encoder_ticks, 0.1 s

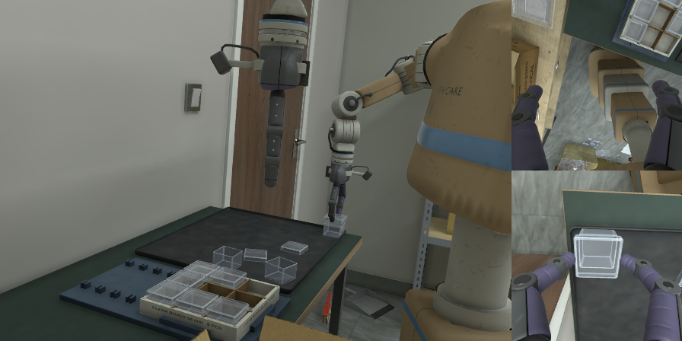R joints 89 100 -118 111 -62 -10 30, 169 -547 65, 0 0 -100, 37 93 0, 51, tips 0 -33 146, 0 34 146. L joints 129 18 -112 106 -71 32 -93, 362 161 315, 0 0 -100, 0 -100 0, 126, tips 0 75 146, 0 -74 147. Torso joints 561. Base. Camera 364 776 422, 3 -98 -19, -100 -4 8
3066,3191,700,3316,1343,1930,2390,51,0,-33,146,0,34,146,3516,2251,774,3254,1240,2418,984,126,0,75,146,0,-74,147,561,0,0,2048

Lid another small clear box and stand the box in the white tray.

3067,3190,702,3318,1340,1930,2392,36,0,-28,145,0,27,145,3516,2251,774,3254,1240,2418,984,126,0,75,146,0,-74,147,561,0,0,2048
